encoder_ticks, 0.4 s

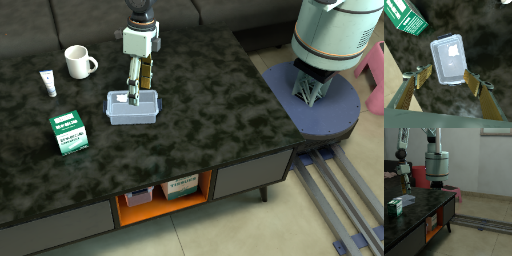R joints -70 59 102 41 16 -1, 252 791 112, -13 18 -98, 51 -83 -22, 109. Torso joints 26. Base. Camera -583 1397 1117, 45 -47 -76, -68 -73 5
1251,2714,3209,2518,2228,2034,109,26,0,0,2048

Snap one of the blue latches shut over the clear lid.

1270,2705,3266,2909,2227,1736,103,26,0,0,2048
